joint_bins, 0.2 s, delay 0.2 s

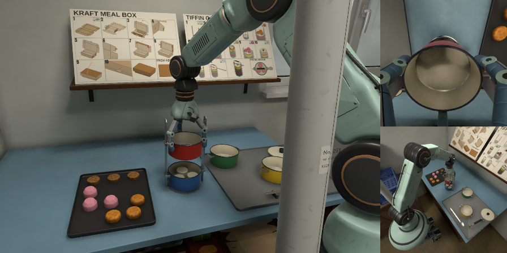R joints -20 30 91 -4 54 -38, 493 179 170, -2 -1 -100, 51 86 -2, 113, tips 0 -67 147, 56 30 147, -56 30 147. Torso joints 281. Base. Camera -277 431 545, 88 -31 -37, -32 -95 3

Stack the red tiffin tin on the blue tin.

128 134 129 128 121 128 176 128 128 128 128 128 128 128 128 128 128 128 128 128
